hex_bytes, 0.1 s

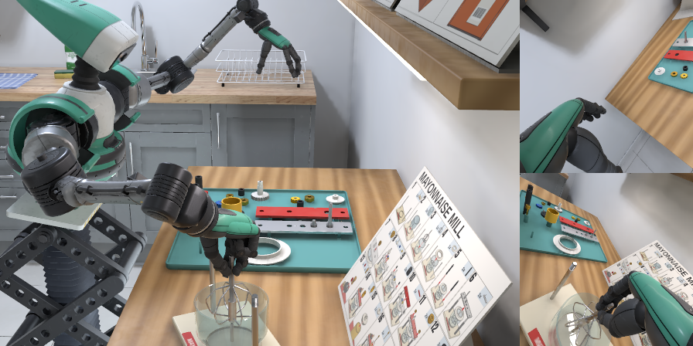R -48 477 851, 8 99 13, 67 -15 73, 0, tips 16 40 123, 24 51 126, 6 53 125, -10 43 57, -22 42 52. L 52 347 1833, 0 100 1, -92 -1 39, 96, tips 15 12 123, 21 -106 124, 4 -106 125, -13 -107 122, -28 -104 102. Base. Camera 640, 0 35 94, 100 0 0

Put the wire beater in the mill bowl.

7FB7FB82281C7E1819FFF800800800800800800800800800800800800800800800800800800800800800000800800800800800800800800800800800800800800800800800800
